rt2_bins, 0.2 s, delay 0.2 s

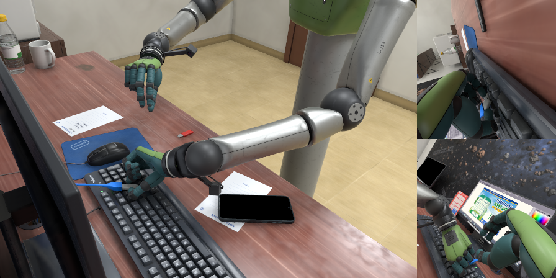R 609 109 176, 26 65 -72, 38 61 69, 25, tips 15 27 124, 24 67 125, 6 66 125, -10 40 66, -21 39 59. L 698 211 25, 84 -3 -54, 9 99 8, 14, tips 17 -26 106, 17 -67 108, 6 -43 74, -10 -40 66, -22 -39 60. Camera 761 808 558, -33 -76 -56, -92 38 4

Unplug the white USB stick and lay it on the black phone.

0 128 128 128 128 128 128 190 128 128 128 128 128 128 128 128 128 128 128 128 128 128 128 128 128 128 128 128 128 241 128 128 128 129 130 128 128 128 128 128 128 128 128 128 128
